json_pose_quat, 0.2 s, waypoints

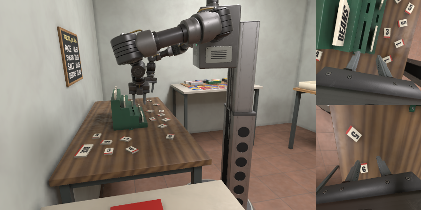R 476 -541 111, 11 15 -98, 86 48 17, 47. L 451 52 157, 10 -34 -94, -96 -26 0, 47. Base. Camera 239 1108 419, 10 -96 -25, -100 -9 -4
{"right": {"position": [0.476, -0.541, 0.111], "rotation": [0.007, 0.500, 0.861, 0.093], "gripper": 0.047}, "left": {"position": [0.451, 0.052, 0.157], "rotation": [0.107, 0.782, -0.598, 0.143], "gripper": 0.047}, "base": [0.000, 0.000, 0.000]}

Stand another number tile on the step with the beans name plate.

{"right": {"position": [0.485, -0.587, 0.086], "rotation": [0.004, 0.539, 0.842, 0.033]}, "left": {"position": [0.450, 0.052, 0.157]}}
